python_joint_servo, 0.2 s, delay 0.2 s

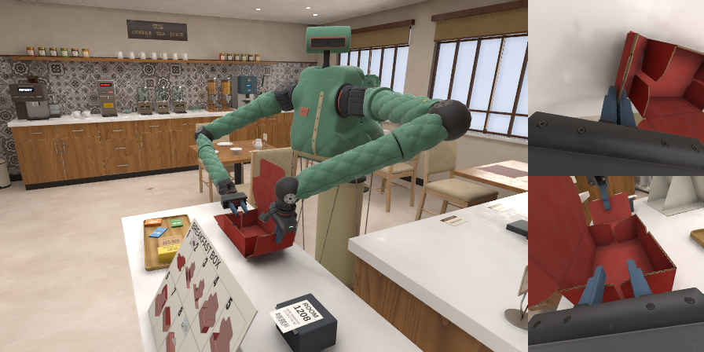R joints 55 46 -97 114 -128 -4 2, 609 37 933, 25 94 -24, 97 -26 0, 35. L joints 92 62 -118 106 -78 57 21, 683 348 962, -9 -31 -95, -24 -91 32, 2. Torso joints 837. Base. Camera 1375 1091 1499, -62 -73 -29, -76 64 0
right.servo_j([0.968, 0.804, -1.684, 1.987, -2.235, -0.063, 0.032])
right.gripper.move(0.035)
left.servo_j([1.606, 1.087, -2.053, 1.857, -1.354, 0.991, 0.364])
left.gripper.move(0.002)
torso.move(0.837)
base.move(0.000, 0.000, 0.000)

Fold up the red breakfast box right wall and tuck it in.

right.servo_j([0.973, 0.795, -1.703, 1.974, -2.230, -0.059, 0.041])
right.gripper.move(0.037)
left.servo_j([1.465, 1.126, -1.945, 1.721, -1.007, 0.992, 0.016])
left.gripper.move(0.048)
torso.move(0.836)
